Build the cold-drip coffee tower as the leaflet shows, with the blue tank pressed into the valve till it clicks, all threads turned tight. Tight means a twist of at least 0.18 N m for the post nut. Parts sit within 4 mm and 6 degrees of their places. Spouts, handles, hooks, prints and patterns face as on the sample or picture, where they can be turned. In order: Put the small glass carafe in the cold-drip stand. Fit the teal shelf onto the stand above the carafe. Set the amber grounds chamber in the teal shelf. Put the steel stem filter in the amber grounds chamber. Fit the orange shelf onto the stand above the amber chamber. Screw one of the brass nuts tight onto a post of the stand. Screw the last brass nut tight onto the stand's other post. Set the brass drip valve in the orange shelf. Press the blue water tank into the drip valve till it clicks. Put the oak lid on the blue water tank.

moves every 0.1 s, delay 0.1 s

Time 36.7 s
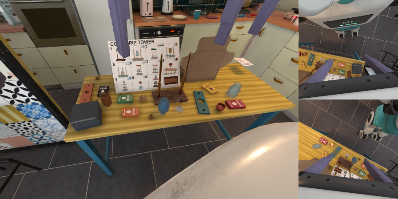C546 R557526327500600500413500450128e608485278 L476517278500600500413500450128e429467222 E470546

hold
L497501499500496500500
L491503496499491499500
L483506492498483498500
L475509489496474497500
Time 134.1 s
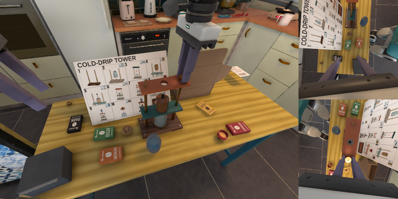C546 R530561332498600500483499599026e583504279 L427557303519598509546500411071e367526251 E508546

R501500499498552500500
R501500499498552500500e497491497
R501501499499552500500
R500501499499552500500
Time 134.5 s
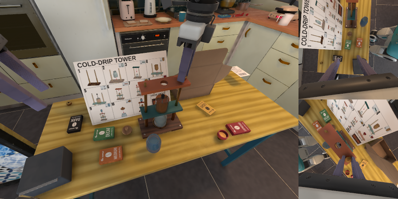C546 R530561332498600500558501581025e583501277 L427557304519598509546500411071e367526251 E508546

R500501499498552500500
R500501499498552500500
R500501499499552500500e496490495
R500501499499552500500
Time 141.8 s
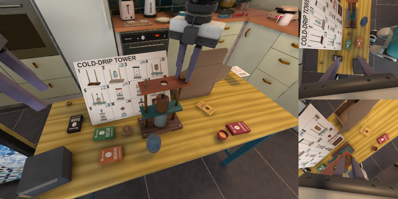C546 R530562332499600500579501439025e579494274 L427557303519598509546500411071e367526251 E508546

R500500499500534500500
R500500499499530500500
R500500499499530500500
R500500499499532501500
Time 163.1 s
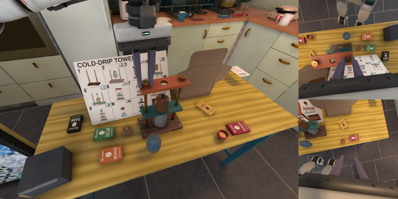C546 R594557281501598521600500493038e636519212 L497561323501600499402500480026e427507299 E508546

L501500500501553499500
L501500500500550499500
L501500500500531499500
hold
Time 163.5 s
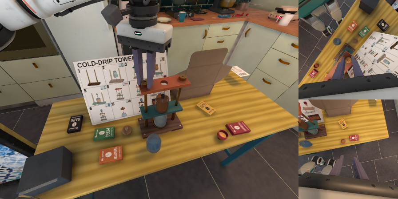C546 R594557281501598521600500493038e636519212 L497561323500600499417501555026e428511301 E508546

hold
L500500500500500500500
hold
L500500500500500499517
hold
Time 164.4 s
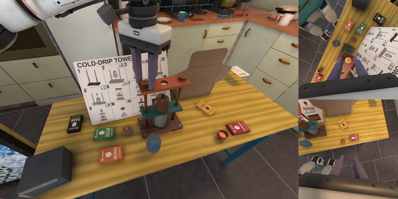C546 R594557281501598521600500493038e636519212 L497561323501600499421501561042e427511301 E508546

L500500500500458500500
L500500500500449500500
L500500500499448500500
L500499500499448500500e500490496
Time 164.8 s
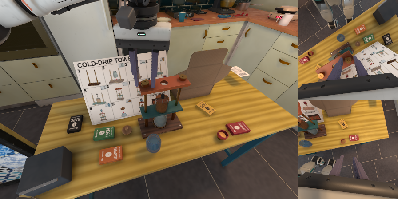C546 R594557281501598521600500493038e636519212 L497561323501600500400501504042e427509300 E508546

L500500500500447501500
L500500500500447501500
L500500500500448500500
L500500500500448500500
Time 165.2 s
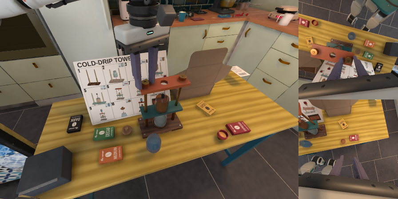C546 R594557281501598521600500493038e636519212 L497561323500600500428500431042e427505298 E508546

L500500500500447500500e500489495
L500500500500447500500
L500499500500448500500
L500500500500448500500
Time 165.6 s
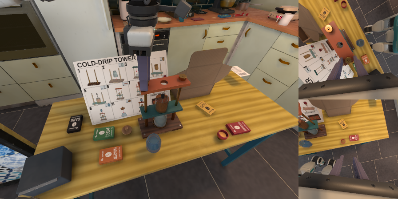C546 R594557281501598521600500493038e636519212 L497561323500600500499500400042e427501297 E508546

L500500500500447500500
L500500500500447500500e503487494
L500500500500448501500
L500499500500448500500
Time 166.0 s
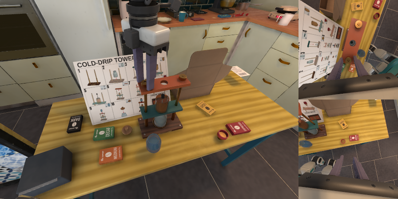C546 R594557281501598521600500493038e636519212 L497561323500600500571500429042e428496294 E508546

L500500500500448500500
L500500500500447500500
L500499499500447500500e505486492
L500500499499448500500
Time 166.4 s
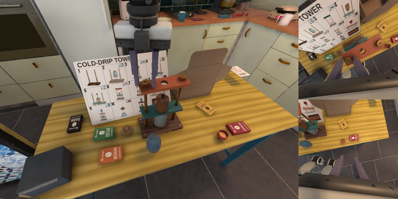C546 R594557281501598521600500493038e636519212 L497561323500600499600500501042e429492292 E508546

L500500500499448500500
L500500501500448501500
L500499500500448501500
L500499499500447501500e508485489
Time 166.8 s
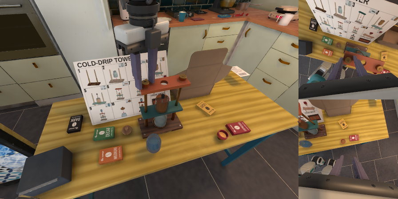C546 R594557281501598521600500493038e636519212 L497561323500600499569501572042e431487288 E508546

L500500500500451500500
L500500500500470500500
L500500500500490500500
hold
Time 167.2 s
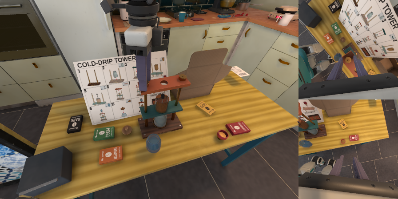C546 R594557281501598521600500493038e636519212 L497561323500600499519501598042e433482285 E508546

L500500500500500500500
hold
L500500500500500500478
L500500500500501500500
hold
L500500500500501500500
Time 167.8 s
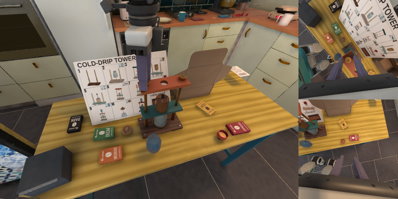C546 R594557281501598521600500493038e636519212 L497561323501600499520501598042e434482285 E508546

L500500500500505500500
L500500500500523500500
L500500500500543500500
L500500500500551500500
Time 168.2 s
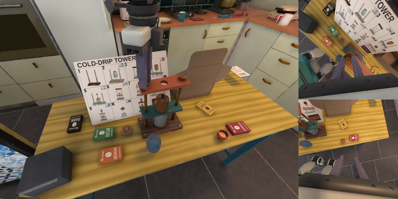C546 R594557281501598521600500493038e636519212 L497561323500600499543501590025e433483286 E508546

L500500500500552499500
L500500500500552499500
L500500501500553499500e496510507
L500500501500553499500
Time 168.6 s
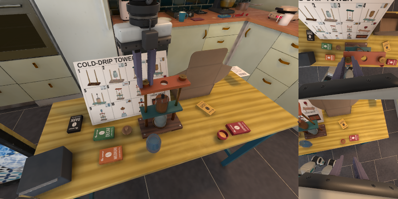C546 R594557281501598521600500493038e636519212 L497561322500600499594501533025e430489290 E508546

L501500501501552499500
L501501501500552499500
L501501501500553498500
L501501501500553498500
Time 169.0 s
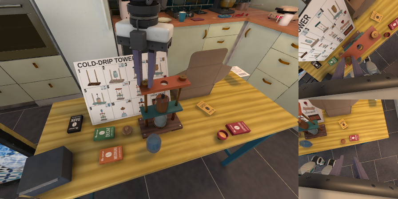C546 R594557281501598521600500493038e636519212 L497561323499600499589500455025e429494293 E508546

L501501501500552499500e497509504
L501501501500552499500
L501501501500553499500
L501501500500553498500
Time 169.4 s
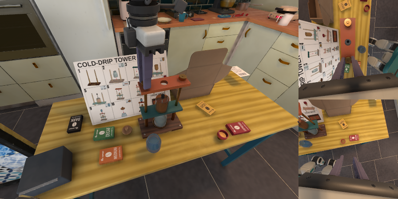C546 R594557281501598521600500493038e636519212 L497561323500600500531500405025e428498295 E508546

L501501500500552498500
L501501500500553499500e499508504
L501501500500553500500
L501501500500552499500
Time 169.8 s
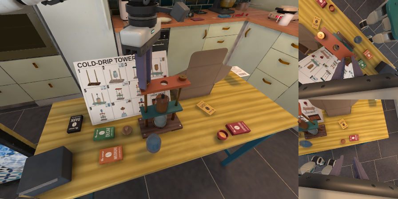C546 R594557281501598521600500493038e636519212 L497561323500600500453500412025e427503297 E508546

L501501500500553499500
L501501500500553499500
L501501500500553499500e500506502
L501501500500553499500
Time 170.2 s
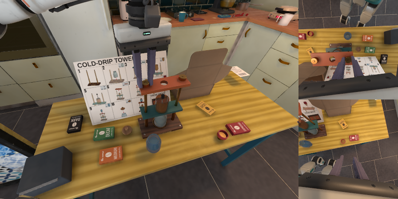C546 R594558281501598521600500493038e636519212 L497561323501600499404500472025e427507299 E508546

L501501500500552499500
L501501500500552499500
L501501500500549499500
L501501500500531499500
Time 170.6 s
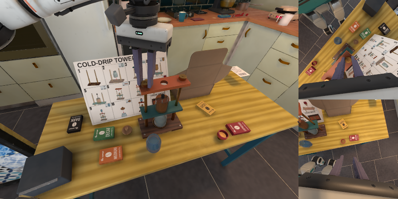C546 R594557281501598521600500493038e636519212 L497561323500600499412500548025e428510300 E508546

L500501500500511499500
hold
hold
L500501500500499499518
hold
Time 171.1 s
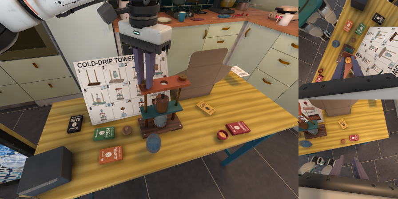C546 R594557281501598521600500493038e636519212 L497561323500600499423501563025e428511301 E508546

L500501500500498499500
L500500500500494500500
L500499500500477500500
L500499500500459500500e499492497
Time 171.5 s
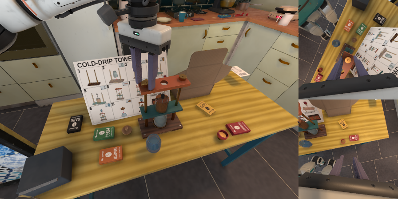C546 R594557281501598521600500493038e636519212 L497561323501600499420501560043e427511301 E508546

L500500500500450500500
L500500500500448500500
L500500500500448500500
L500500500500448500500e500490497
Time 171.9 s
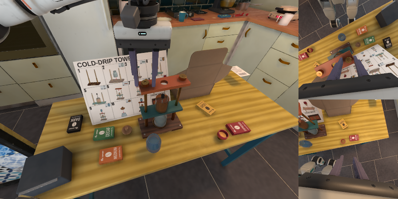C546 R594557281501598521600500493038e636519212 L497561323501600500400501495043e427508300 E508546

L500500500500448500500
L500500500500448500500
L500501500499448500500
L500500500500448500500e502488495
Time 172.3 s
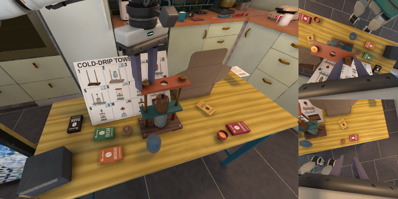C546 R594558281501598521600500493038e636519212 L497561323500600500433500425043e427505298 E508546

L500500500500448501500
L500499500500448501500
L500500500500448500500
L500500500500448500500
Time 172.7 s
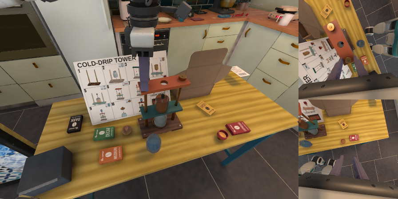C546 R594557281501598521600500493038e636519212 L497561323499600500506500400043e428500297 E508546

L500500500500448500500
L501500500500448500500e502488494
L500501500500448501500
L500500500500448501500
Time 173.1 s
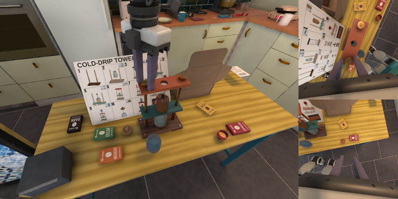C546 R594557281501598521600500493038e636519212 L497561323499600499575500434043e428496294 E508546

L500500499500448500500
L500500500501448500500e503487492
L499500500500448501500
L500500499500449501500
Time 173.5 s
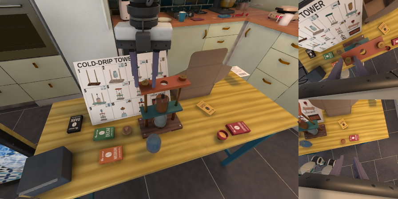C546 R594557281501598521600500493038e636519212 L497562323500600499600500507043e430491292 E508546

L500500500500449500500
L500500500500448500500
L500500500500448501500e507486490
L500500500500452501500
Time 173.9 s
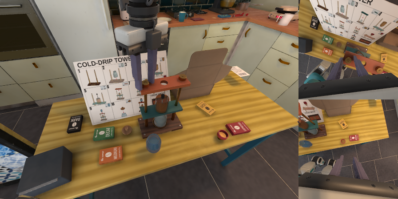C546 R594557281501598521600500493038e636519212 L497562323500600498566501575043e431487288 E508546

L500499500500470500500
L500500500500489500500
hold
hold
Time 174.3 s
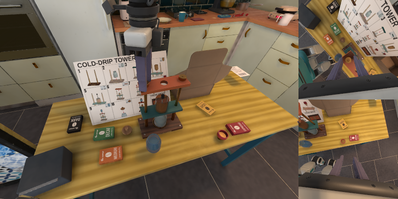C546 R594557281501598521600500493038e636519212 L497562323500600498524501597043e433483286 E508546

L500500500500501500477
L500500500500502500500
hold
L500500500500505500500
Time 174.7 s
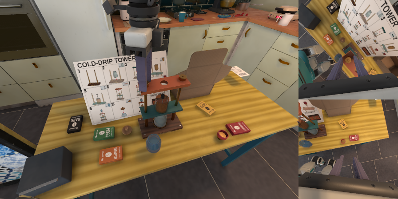C546 R594558281501598521600500493038e636519212 L497562323500600499525501597043e433483286 E508546

L500500500500523500500
L500500500500542499500
L500500500500550499500
L500500500500552499500
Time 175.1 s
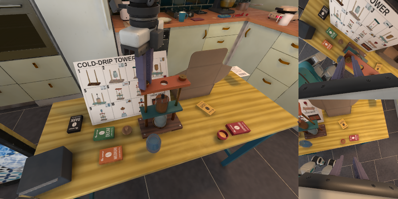C546 R594558281501598521600500493038e636519212 L497562323500600499556501583026e432486288 E508546

L500500500500552499500
L500500500500552499500e496510506
L500500500500552499500
L500500500500552499500
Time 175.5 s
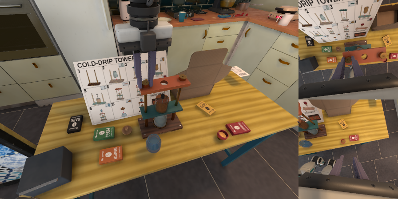C546 R594557281501598521600500493038e636519212 L497562322499600499598501519026e430491291 E508546

L501500501500552498500
L501500500499553498500
L501500500500552499500e497510505
L501500500500552499500
